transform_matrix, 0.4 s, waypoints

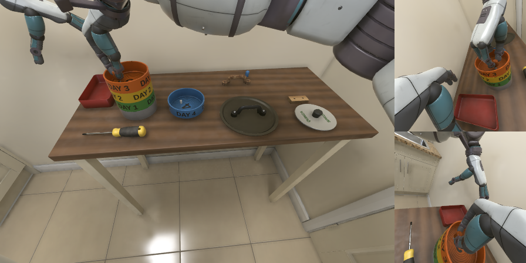R 600 372 162, 0 1 -100, 42 91 1, 3, tips 22 41 153, 24 73 155, 9 56 79. L 639 553 172, 0 0 -100, -81 58 0, 119, tips 21 30 142, 30 -146 143, 6 -146 144. Base. Camera 250 22 395, 62 18 -76, 28 -96 0
right matrix: -0.906 0.423 0.002 0.600 0.423 0.906 0.011 0.372 0.002 0.011 -1.000 0.162; gripper: 0.003; thumb: 0.022 0.041 0.153; index: 0.024 0.073 0.155; middle: 0.009 0.056 0.079
left matrix: -0.580 -0.814 0.002 0.639 -0.814 0.580 0.001 0.553 -0.002 -0.001 -1.000 0.172; gripper: 0.119; thumb: 0.021 0.030 0.142; index: 0.030 -0.146 0.143; middle: 0.006 -0.146 0.144
base: 0.000 0.000 0.000

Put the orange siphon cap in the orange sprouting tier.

right matrix: -0.906 0.424 0.002 0.605 0.424 0.906 0.011 0.375 0.003 0.011 -1.000 0.150; gripper: 0.000; thumb: 0.023 0.051 0.151; index: 0.026 0.064 0.152
left index: 0.030 -0.147 0.142
